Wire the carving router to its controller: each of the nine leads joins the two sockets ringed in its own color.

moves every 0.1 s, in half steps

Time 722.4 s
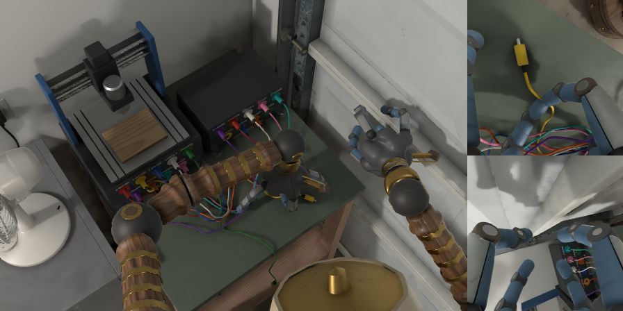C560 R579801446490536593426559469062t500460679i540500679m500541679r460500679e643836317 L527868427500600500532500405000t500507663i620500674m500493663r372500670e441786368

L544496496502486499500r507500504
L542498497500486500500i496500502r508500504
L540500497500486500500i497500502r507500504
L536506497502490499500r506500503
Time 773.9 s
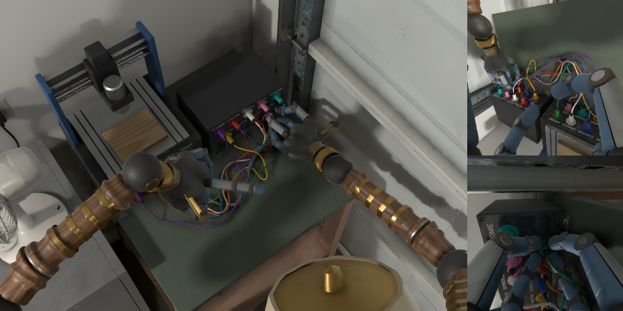C560 R524862489444526579453568444024t500478680i521500679m500521679r478500680e625822352 L477814409541586532488540409032t500526663i646500658m500474663r354500658e375783317

R532464453t500497501r499499500
R529458452503504501500t500501499m500498500r501500499
R527454451503508503500t500501498i502500500m499499499r499500499
R520452445507512506500t500495499i508500500m499504499r493500499
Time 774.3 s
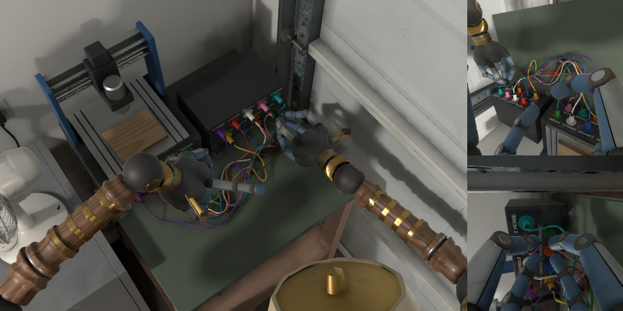C560 R530854479446524581451569447028t500476679i521500679m501524680r478500679e634826342 L477814408541586532488540409032t500526663i646500658m500474663r354500658e375783317

R518454442510516509500t500489500i513500500m499511499r487500500
R517458440514522511500t500491500
R516460443516524511500i507500500m500507500e429586394
R508474459512518508500e446552432
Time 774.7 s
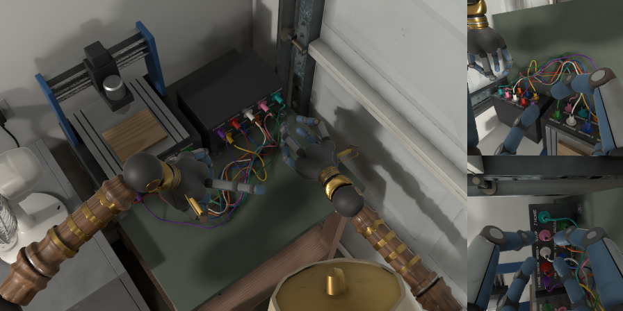C560 R534844467457514589440569461048t500466679i533500679m500534679r466500679e626843320 L477814408541586532488540409032t500526663i646500658m500474663r354500658e375783317

R504488485e473520475
Re488506497
hold
R502496495t500499500i501500501m500501500r499500500
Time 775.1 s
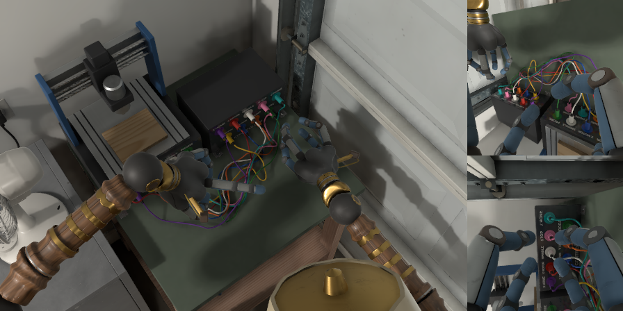C560 R535843466460511591437569464049t500466679i534500679m500535679r465500679e623846316 L477814408541586532488540409032t500526663i646500658m500474663r354500658e375783317

R505472476t500494500i505500501m500505500r495500500
R510442454i505500500
R514424443
R514422442
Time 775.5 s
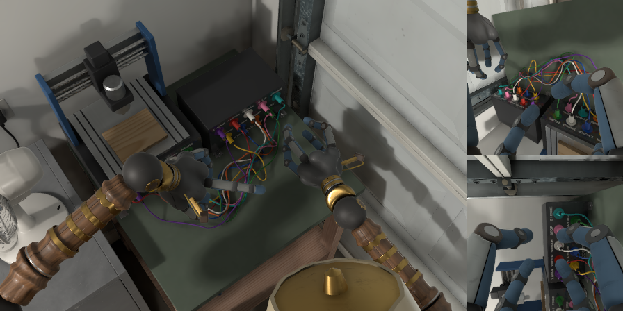C560 R536832458461511591437569465060t500460679i539500679m500539679r461500679e628845313 L477814408541586532488540409032t500526663i646500658m500474663r354500658e375783317

R514422443
R513424444500500500500
R509450461
R504480485
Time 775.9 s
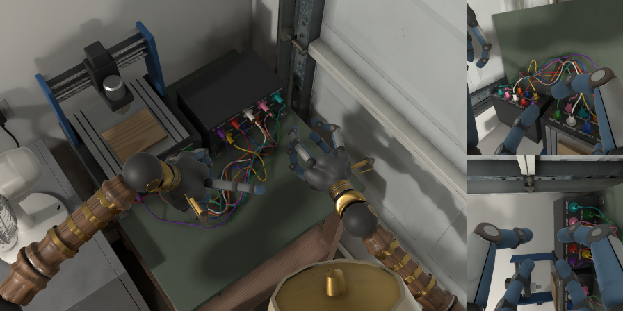C560 R539818447461511591437569465060t500460679i539500679m500540679r461500679e635843311 L477814408541586532488540409032t500526663i646500658m500474663r354500658e375783317

R501496497
hold
hold
hold
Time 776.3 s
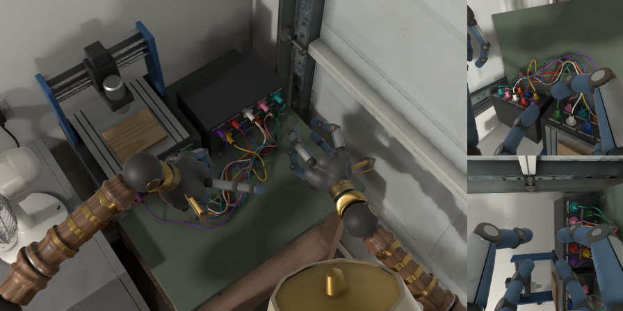C560 R539818447461511591437569465060t500460679i539500679m500540679r461500679e635843311 L477814408541586532488540409032t500526663i646500658m500474663r354500658e375783317

hold
hold
hold
hold
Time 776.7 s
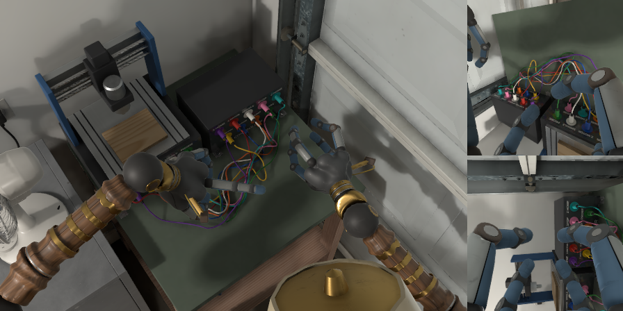C560 R539818447461511591437569465060t500460679i539500679m500540679r461500679e635843311 L477814408541586532488540409032t500526663i646500658m500474663r354500658e375783317

hold
hold
hold
hold
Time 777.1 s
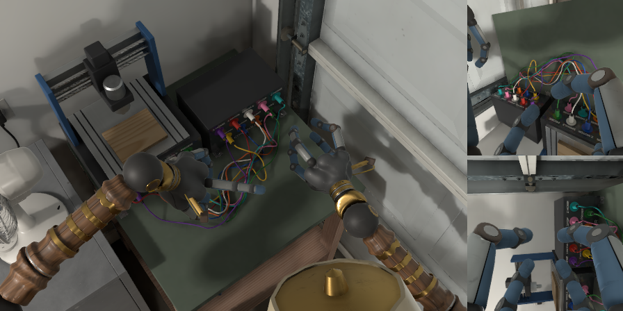C560 R539818447461511591437569465060t500460679i539500679m500540679r461500679e635843311 L477814408541586532488540409032t500526663i646500658m500474663r354500658e375783317

done
